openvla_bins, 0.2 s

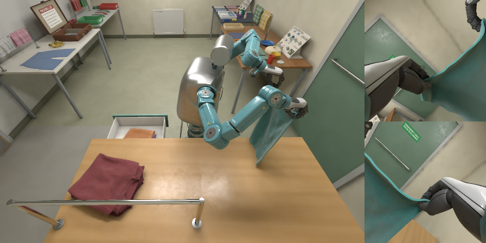R 526 -27 776, 41 62 67, 91 -32 -27, 0, tips 17 42 123, 20 56 124, 4 52 122. L 522 -199 928, 40 69 60, -90 16 42, 0, tips 15 -40 123, 21 -54 125, 4 -54 124. Base. Camera 1793, -1 -70 -72

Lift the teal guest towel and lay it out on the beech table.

137 132 132 129 127 129 0 128 128 128 128 128 128 128 128 128 137 132 133 129 127 129 0 128 128 128 128 128 128 128 128 128 128 128 128
